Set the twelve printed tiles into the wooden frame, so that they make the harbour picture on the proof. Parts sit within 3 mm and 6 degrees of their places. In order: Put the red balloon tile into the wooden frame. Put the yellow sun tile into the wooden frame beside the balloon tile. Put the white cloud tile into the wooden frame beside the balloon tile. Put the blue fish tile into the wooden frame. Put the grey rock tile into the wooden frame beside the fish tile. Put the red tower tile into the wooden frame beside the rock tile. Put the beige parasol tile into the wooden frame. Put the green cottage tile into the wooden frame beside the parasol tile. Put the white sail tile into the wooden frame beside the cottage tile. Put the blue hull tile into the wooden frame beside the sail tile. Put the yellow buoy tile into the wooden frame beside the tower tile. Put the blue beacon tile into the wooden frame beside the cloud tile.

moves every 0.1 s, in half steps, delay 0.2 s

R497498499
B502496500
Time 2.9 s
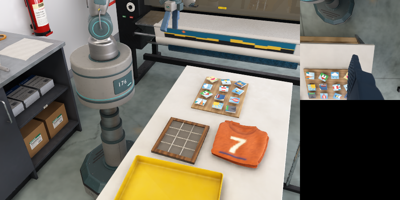C536 R525658631500600500563500578090e447540616

B508487500
B517475500
B525463500
B531454500
B534449501
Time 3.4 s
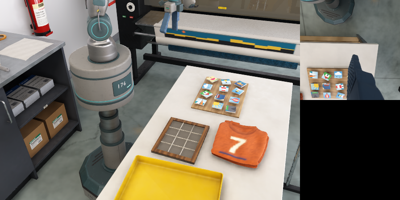C536 R524658624500600500563500578090e447540610

B535447501
B533450500
B529456500
B523465500
B515477500
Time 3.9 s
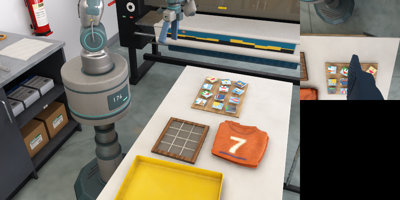C536 R521658593500600500563500578090e444540581

hold
hold
hold
hold
hold
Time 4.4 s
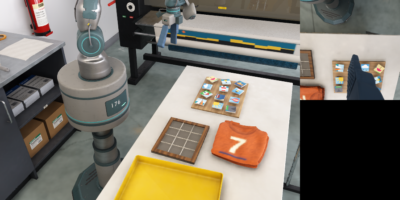C536 R520658585500600500563500578090e443540569

hold
hold
R497498499
R495496489501498497500
R493496477500498496500
R488492455500496491500
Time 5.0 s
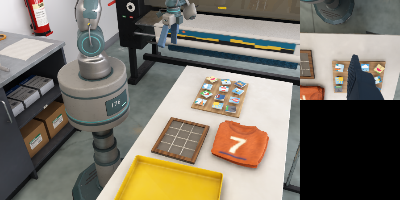C536 R520658585500600500563500578090e443540569

R485490434501494488500
R478486406499492485500
R476484388496490482500
R474484375493490481500
R473484371490492483500
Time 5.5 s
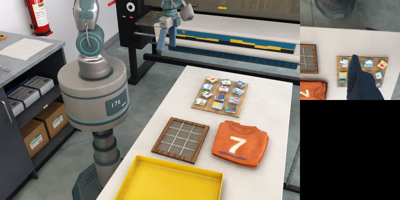C536 R518657571508600501559494581090e435539565

R472484370486494484500
R472484370483494488500
R471484368482494491500
R473484367481494493500
R472482365479492497500
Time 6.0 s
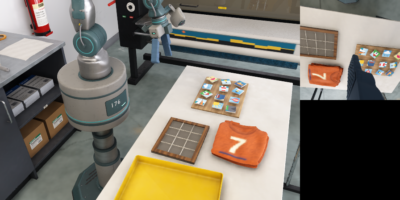C536 R511653540522597495552492585090e421538565

R470482366478492499500
R469482364478490501500
R469484364479488503500
R468484362478486506500
R468484362477486508500
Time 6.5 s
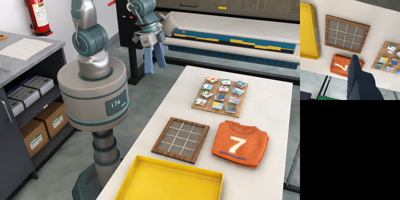C536 R504650506527595483545504589090e422538565

R468482362478484510500
R469482364481480511500
R469482364482478513500
R468484362482478513500
R468484362481476516500
